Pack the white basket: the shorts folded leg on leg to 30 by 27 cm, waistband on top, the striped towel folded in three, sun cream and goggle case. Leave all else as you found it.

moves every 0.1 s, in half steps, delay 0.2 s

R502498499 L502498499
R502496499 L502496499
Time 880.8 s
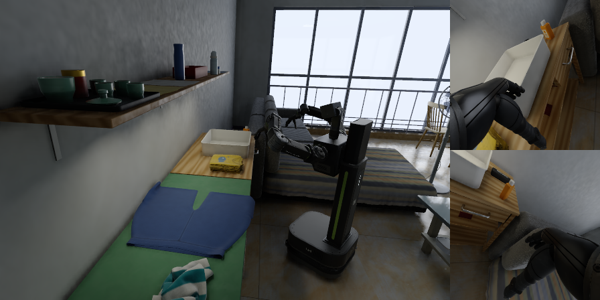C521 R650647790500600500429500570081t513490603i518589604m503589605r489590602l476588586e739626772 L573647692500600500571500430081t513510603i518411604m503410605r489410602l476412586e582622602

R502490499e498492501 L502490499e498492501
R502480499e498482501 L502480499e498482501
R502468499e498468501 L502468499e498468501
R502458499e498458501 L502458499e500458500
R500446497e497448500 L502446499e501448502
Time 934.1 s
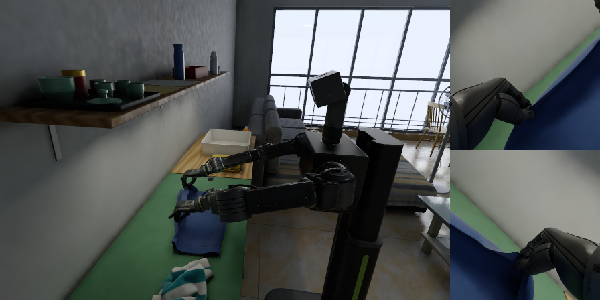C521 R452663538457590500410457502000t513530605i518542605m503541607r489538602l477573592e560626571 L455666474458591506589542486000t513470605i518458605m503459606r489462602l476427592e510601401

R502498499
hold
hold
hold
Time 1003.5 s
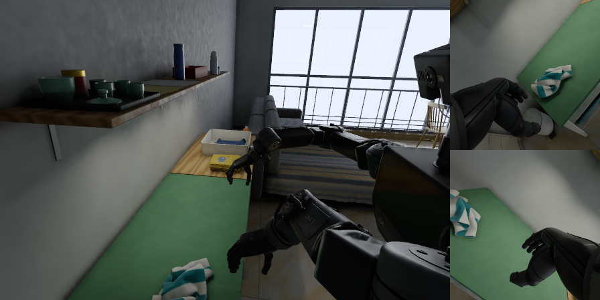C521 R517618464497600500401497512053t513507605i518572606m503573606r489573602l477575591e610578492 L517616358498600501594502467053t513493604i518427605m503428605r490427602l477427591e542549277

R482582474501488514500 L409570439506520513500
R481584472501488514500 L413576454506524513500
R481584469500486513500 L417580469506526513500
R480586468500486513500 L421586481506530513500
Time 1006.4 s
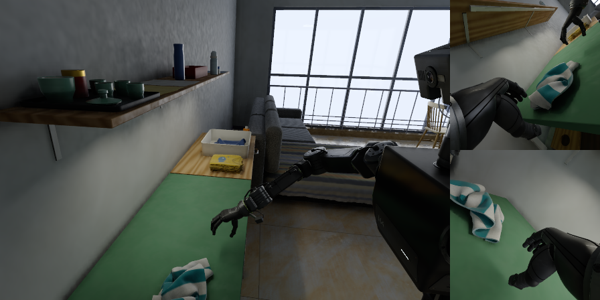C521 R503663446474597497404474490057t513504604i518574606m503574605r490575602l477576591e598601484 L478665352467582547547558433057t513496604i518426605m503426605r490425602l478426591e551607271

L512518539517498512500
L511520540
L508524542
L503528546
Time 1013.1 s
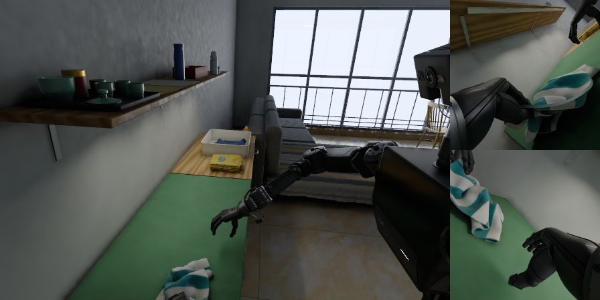C521 R502663446474597497404474490057t513504604i518574606m503574605r490575602l477576591e598600484 L472665370461577550547564439000t512470605i518458606m503458607r490462603l477460592e549617287

L528420493486482488500m502517490
L525432493489484489500
L522448495494488492500
L513468497496492495500
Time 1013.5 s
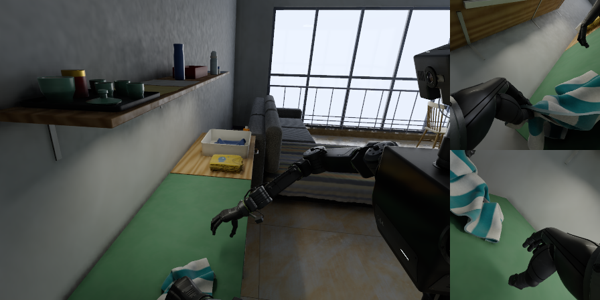C521 R502663446474597497404474490057t513504604i518574606m503574605r490575602l477576591e598600484 L476651369463585538558553439000t512470605i518458606m503457607r490462603l477460592e550613279

hold
hold
hold
L502498499
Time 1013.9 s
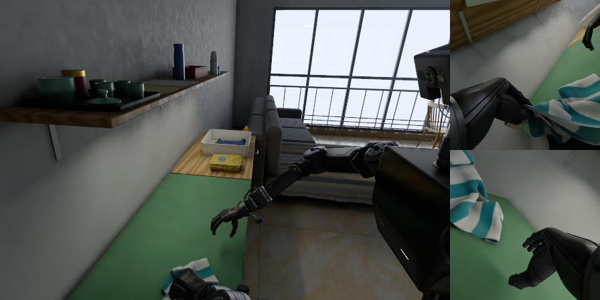C521 R502663446474597497404474490057t513504604i518574606m503574605r490575602l477576591e598600484 L478646368464586535562550440000t512470605i518458606m503457607r490462603l477460592e550612277

hold
hold
hold
hold
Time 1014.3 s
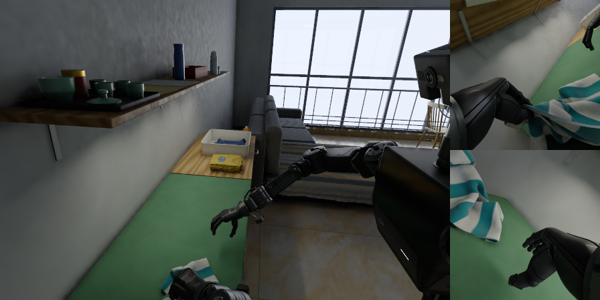C521 R502663446474597497404474490057t513504604i518574606m503574605r490575602l477576591e598600484 L478646368464587535562550440000t512470605i518458606m503457607r490462603l477460592e550612277

hold
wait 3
L504484499499498498500
L506468498
L510446497498496497500
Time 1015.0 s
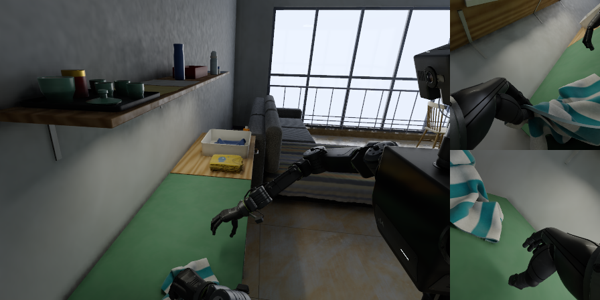C521 R502663446474597497404474490057t513504604i518574606m503574605r490575602l477576591e598600484 L477646368464587535562550440000t512470605i518458606m503457607r490462603l477460592e550612277

L513428494496494495500
L516410495495494494500
L518398494495492494500
L519390492494492492500
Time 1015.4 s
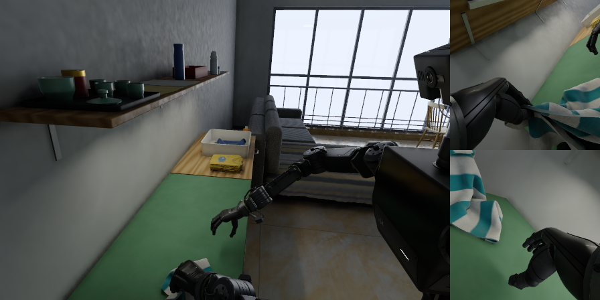C521 R502663446474597497404474490057t513504604i518574606m503574605r490575602l477576591e598600484 L479638368464588532565548441000t512470605i518458606m503457607r490462603l477460592e549609276

L521388491494490492500
L521386491494490492500
L521386491495490494500
L521386488495490494500e479442499
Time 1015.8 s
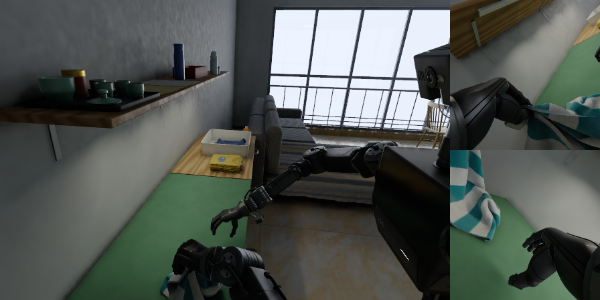C521 R502663446474597497404474490057t513504604i518574606m503574605r490575602l477576591e598600484 L481622367466590528569544443000t512470605i518458605m503457607r490462603l477460592e546602274

L520388487496490495500e480438498
L522394485496490495500
L520402487496490495500
L519420488496492495500
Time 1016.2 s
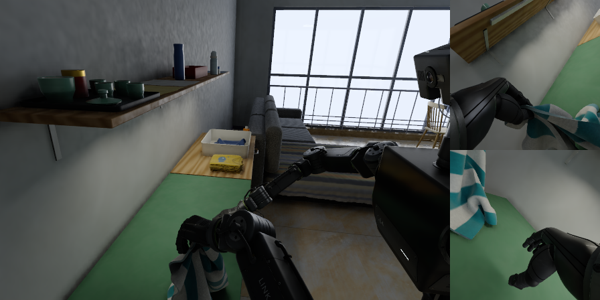C521 R502663446474597497404474490057t513504604i518574606m503574605r490575602l477576591e598600484 L484607365468591525573541445000t512470605i518458605m503457607r490462603l477460592e543593273

L514438492498494497500
L509460493
hold
hold
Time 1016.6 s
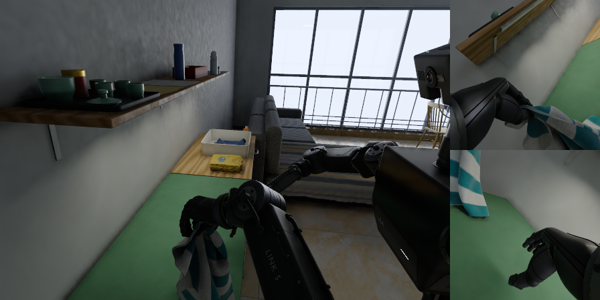C521 R502663446474597497404474490057t513504604i518574606m503574605r490575602l477576591e598600484 L486593363469593521576538448000t512470605i518458605m503457607r490462603l477460592e541586274

hold
hold
hold
hold
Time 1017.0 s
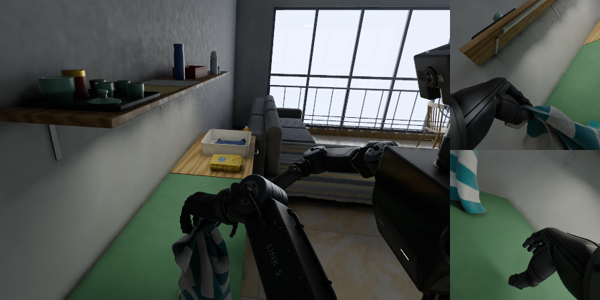C521 R502663446474597497404474490057t513504604i518574606m503574605r490575602l477576591e598600484 L487591363469593521577538448000t512470605i518458605m503457607r490462603l477460592e541585274

hold
hold
hold
hold
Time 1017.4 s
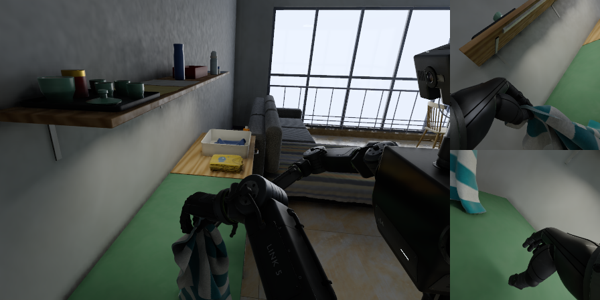C521 R502663446474597497404474490057t513504604i518574606m503574605r490575602l477576591e598600484 L487591363469593521577538448000t512470605i518458605m503457607r490462603l477460592e541585274

hold
hold
hold
hold
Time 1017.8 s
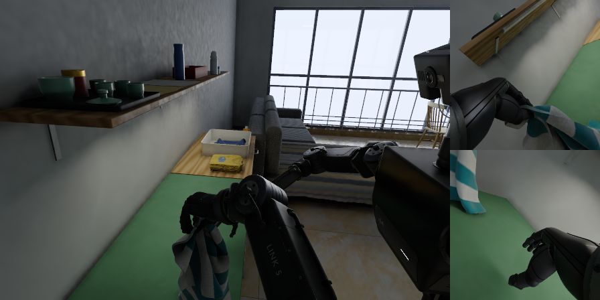C521 R502663446474597497404474490057t513504604i518574606m503574605r490575602l477576591e598600484 L487591363469593521577538448000t512470605i518458605m503457607r490462603l477460592e541585274

hold
hold
hold
hold
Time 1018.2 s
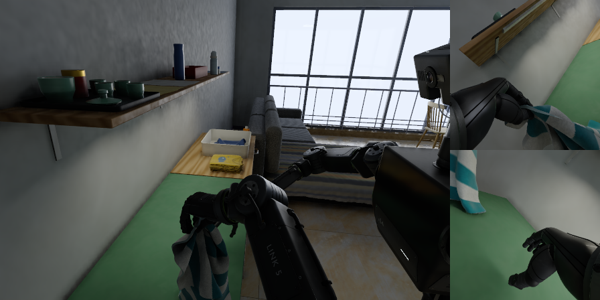C521 R502663446474597497404474490057t513504604i518574606m503574605r490575602l477576591e598600484 L487591363469593521577538448000t512470605i518458605m503457607r490462603l477460592e541585274

hold
hold
hold
hold
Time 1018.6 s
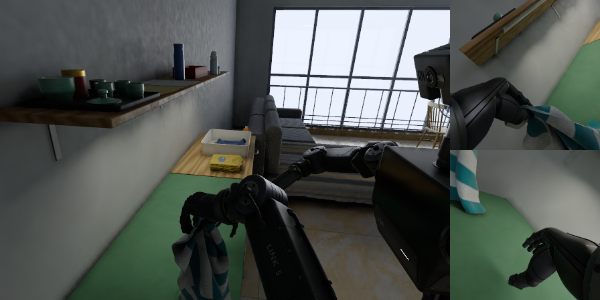C521 R502663446474597497404474490057t513504604i518574606m503574605r490575602l477576591e598600484 L487591363469593521577538448000t512470605i518458605m503457607r490462603l477460592e541585274

hold
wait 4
R503498495500494503500
R505498491501490507500
R509498485500482513500
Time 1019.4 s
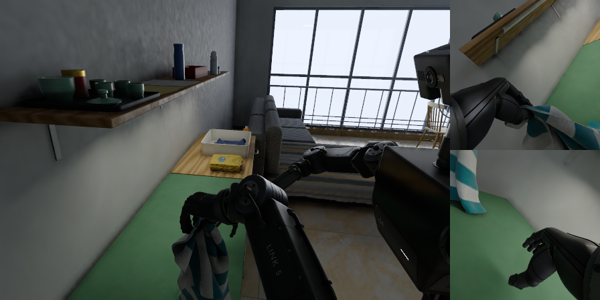C521 R502663446474597497404474490057t513504604i518574606m503574605r490575602l477576591e598600484 L487591363469593521577538448000t512470605i518458605m503457607r490462603l477460592e541585274

R511498481498478517500
R513496477496472521500
R515498473493468523500
R515498470491466525500
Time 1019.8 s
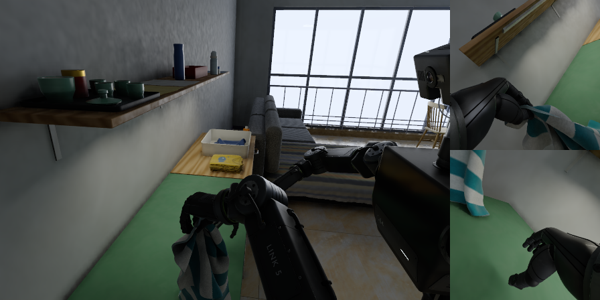C521 R503663445469595495406469483057t513504604i518574606m503574605r490575602l477576591e599601485 L487591363469593521577538448000t512470605i518458605m503457607r490462603l477460592e541585274

R515498470490464526500
R515498470490464526500
R515498470490464526500
R515498470489464524500
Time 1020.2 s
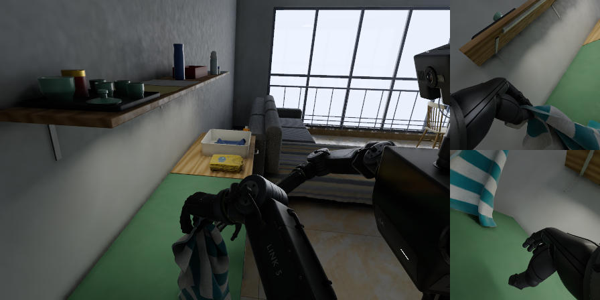C521 R505663440459590485415457469057t513504604i518574606m503574605r490575602l477576591e603603485 L487591363469593521577538448000t512470605i518458605m503457607r490462603l477460592e541585274

R515500473486466524500
R513498474486466521500
R511500476485470520500
R510498480488474517500
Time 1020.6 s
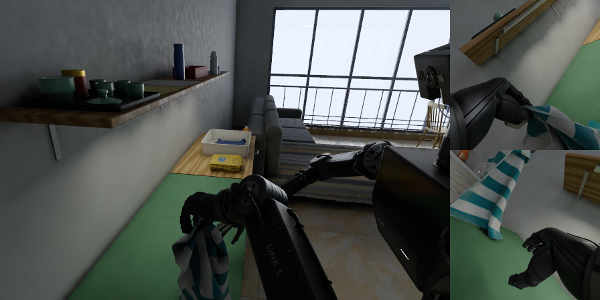C521 R506662435452583472429444457057t513504604i518574606m503574605r490575602l477576591e606608483 L487591363469593521577538448000t512470605i518458605m503457607r490462603l477460592e541585274

R509500483490480513500
hold
hold
hold
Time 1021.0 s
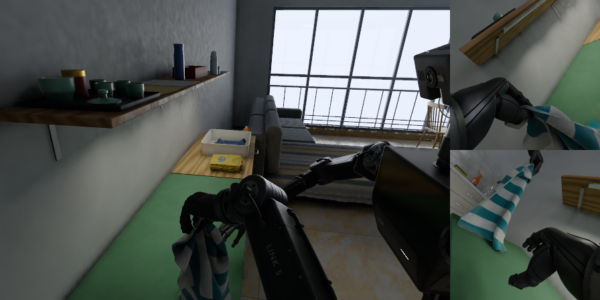C521 R507662432450576459442435451057t513504604i518574606m503574605r490575602l477576591e605611481 L487591363469593521577538448000t512470605i518458605m503457607r490462603l477460592e541585274

hold
hold
R503496498498504497500t500495500i500505500m500505500r500505500l500504498 L501494502500498500500
R508496497493508495500 L501486504
R513494494488514491500l500503499 L501476507500494500500
